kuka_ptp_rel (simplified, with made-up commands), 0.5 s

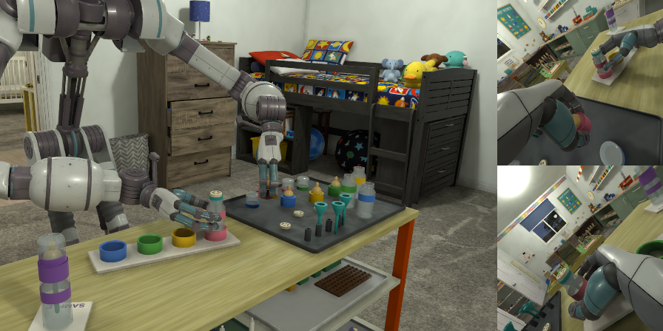R joints 44 35 -72 108 132 56 -7, 642 21 75, 64 73 -24, 75 -66 0, 63, tips 21 17 153, 30 100 155, 6 100 155. L joints 42 57 -38 113 59 -54 -2, 613 255 86, 0 0 -100, -75 66 0, 39, tips 22 -28 153, 30 -86 155, 5 -87 154. Torso joints 500. Base. Camera 1442 -705 509, -66 70 -27, 72 69 4

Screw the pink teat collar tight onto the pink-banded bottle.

R: PTP_REL {A1 -0.05, A2 -0.01, A3 -0.02, A4 -0.05, A5 -0.04, A6 -0.02, A7 0.07}
R: GRIP(62.9)
L: PTP_REL {A1 3.45, A2 -9.98, A3 -0.23, A4 7.53, A5 -21.64, A6 -18.02, A7 30.73}
L: GRIP(24.0)
